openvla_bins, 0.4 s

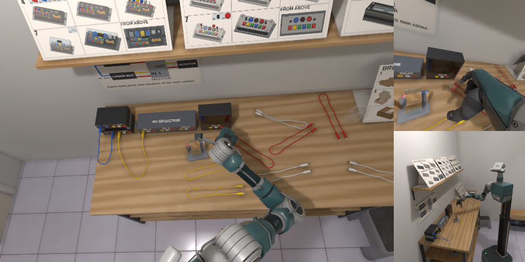R 102 44 1181, -12 31 94, 48 -81 33, 54, tips 15 0 124, 15 94 125, 7 44 74, -10 40 66, -21 39 59. Base. Camera 1276, -10 -41 -91

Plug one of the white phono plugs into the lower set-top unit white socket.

128 128 128 128 128 128 145 128 128 128 128 128 128 128 128 128 128 128 128 128 128 128 74 62 128
